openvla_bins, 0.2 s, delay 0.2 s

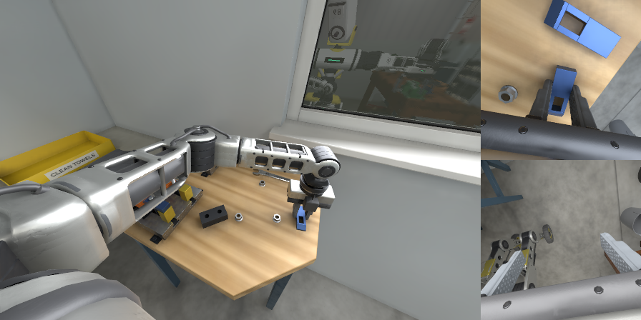R 477 235 106, 0 79 62, 87 31 -39, 110. L 189 169 503, 0 79 62, 98 13 -16, 26. Base. Camera 456, 0 -79 -61

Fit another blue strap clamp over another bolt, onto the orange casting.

128 128 128 128 128 128 255 110 110 120 128 119 120 1 128 128 128
